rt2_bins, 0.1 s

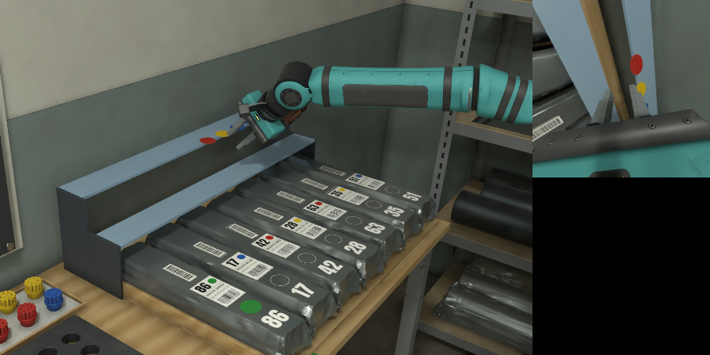R 970 -28 207, 65 -21 -73, 70 -22 68, 30. Camera 509 1312 782, 25 -87 -43, -95 -30 5

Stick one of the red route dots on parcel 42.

0 136 128 126 126 123 129 187
